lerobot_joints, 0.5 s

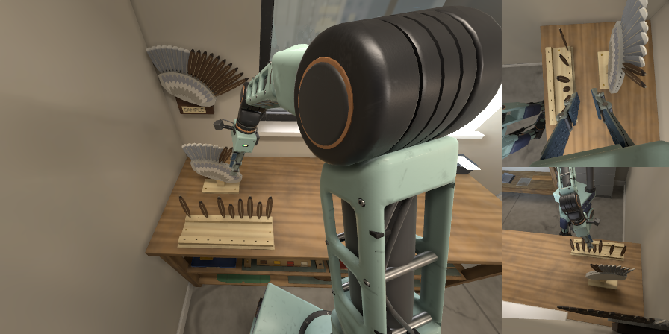R joints -52 25 -12 94 23 58 -95, 382 411 284, -8 26 -96, 83 55 8, 30. Torso joints 423. Base. Head 24 45. Camera -6 168 736, 65 29 -71, 41 -91 0
{"j1.pos": -51.7, "j2.pos": 24.6, "j3.pos": -12.4, "j4.pos": 93.6, "j5.pos": 22.9, "j6.pos": 57.9, "j7.pos": -95.0, "grip.pos": 22, "t1.pos": 423.4, "forward.pos": 0.0, "left.pos": 0.0, "turn_left.pos": 0.0, "pan.pos": 23.9, "tilt.pos": 44.9}

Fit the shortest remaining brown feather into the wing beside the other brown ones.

{"j1.pos": -65.5, "j2.pos": 24.4, "j3.pos": -16.3, "j4.pos": 104.2, "j5.pos": 12.3, "j6.pos": 51.4, "j7.pos": -69.3, "grip.pos": 22, "t1.pos": 424.4, "forward.pos": -0.1, "left.pos": 0.2, "turn_left.pos": 0.0, "pan.pos": 23.9, "tilt.pos": 44.9}
